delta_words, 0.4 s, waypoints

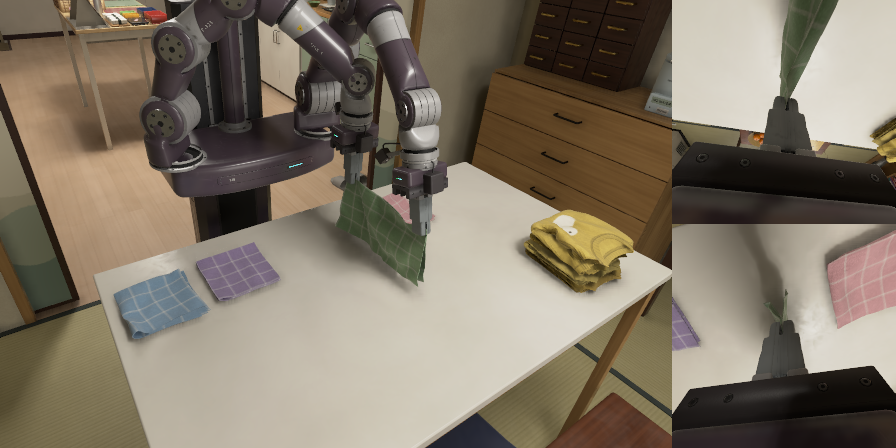R 56 485 922, 0 100 0, 84 0 54, 2. L 183 485 724, 13 97 -21, 84 1 55, 2. Base. Camera 1420, 2 56 83, 100 -4 0

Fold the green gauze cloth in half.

R right 0 tipaway 0 close 2 L near 1 tipaway 0 close 2 B500500500
